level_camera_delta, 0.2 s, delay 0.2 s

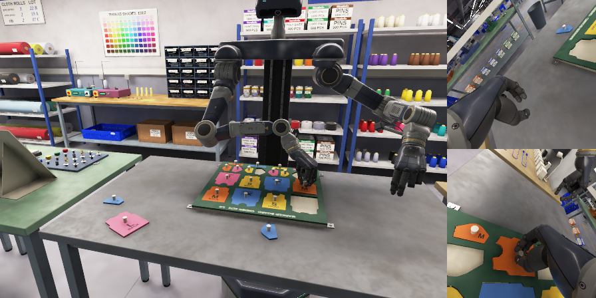R 317 474 957, -4 100 0, 84 3 -55, 4, tips 14 35 124, 24 54 125, 6 54 125, -10 42 58, -22 41 53. L 536 396 747, 0 100 0, 57 0 82, 22, tips 15 -28 125, 24 -65 125, 6 -66 126, -10 -40 66, -22 -39 59. Base. Camera 513, 0 33 94, 100 1 0

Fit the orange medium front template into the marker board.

R501504498497500497496t500506499i499497499m500496498r500500500l500500500 L500500500500500500499t500500500i500500500m500500500r500500500l500500500 B500500500
